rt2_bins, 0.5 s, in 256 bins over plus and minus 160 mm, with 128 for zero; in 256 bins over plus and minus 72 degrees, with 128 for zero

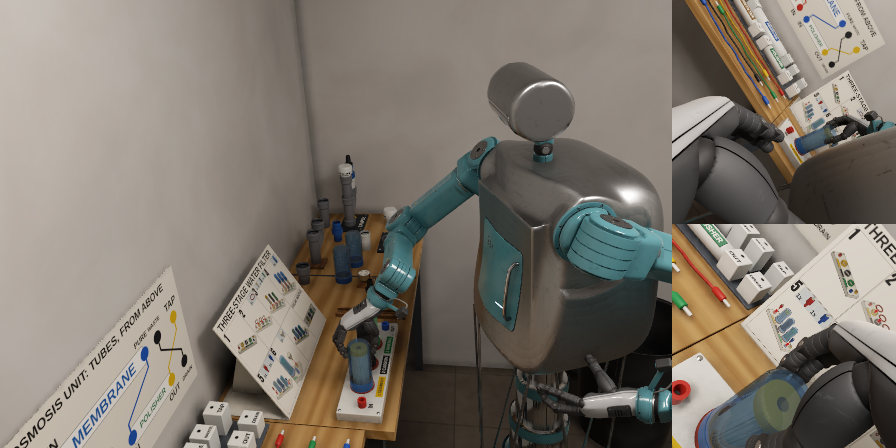R 437 -88 136, 0 1 -100, 99 -15 0, 51, tips 16 13 124, 25 79 125, 6 79 125. L 63 202 218, 24 -97 3, -91 -22 34, 96, tips 15 12 123, 21 -106 124, 4 -106 125. Base. Camera 588 1044 1017, -10 -90 -42, -98 15 -9

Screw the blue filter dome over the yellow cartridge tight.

0 128 127 127 128 129 91 160 128 128 128 128 128 128 128 128 128 128 128 128 128 128 128 0 128 128 128 128 128 128 128 128 128 128 128 128
